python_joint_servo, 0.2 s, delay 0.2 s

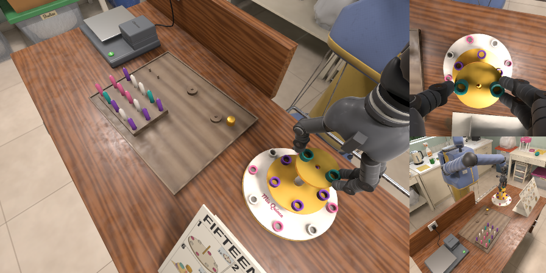R joints 119 6 -105 109 -69 23 91, 605 161 200, -1 0 -100, -22 98 0, 76, tips 0 -51 176, 15 46 178, -15 49 178. Torso joints 575. Camera 898 178 594, -26 -43 -86, -85 52 0
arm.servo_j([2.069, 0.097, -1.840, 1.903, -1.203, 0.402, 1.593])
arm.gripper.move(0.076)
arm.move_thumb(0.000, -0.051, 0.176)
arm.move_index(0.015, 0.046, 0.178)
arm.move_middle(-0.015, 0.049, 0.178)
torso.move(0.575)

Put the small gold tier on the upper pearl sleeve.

arm.servo_j([2.040, 0.107, -1.852, 1.899, -1.184, 0.377, 1.573])
arm.gripper.move(0.061)
arm.move_thumb(0.000, -0.034, 0.175)
arm.move_index(0.015, 0.036, 0.177)
arm.move_middle(-0.015, 0.035, 0.176)
